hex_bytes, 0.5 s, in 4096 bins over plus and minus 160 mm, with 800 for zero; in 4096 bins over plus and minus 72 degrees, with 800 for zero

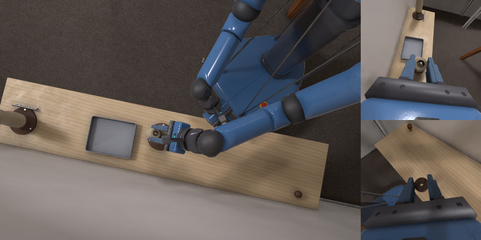R 189 1270 77, 52 64 -56, -73 0 -68, 32. L -81 1083 49, -75 64 16, 20 0 98, 29. Base. Camera 1389, 0 100 9, 100 0 0

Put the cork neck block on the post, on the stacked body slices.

800800800800800800CF57A97FF84B80080080087E800800800
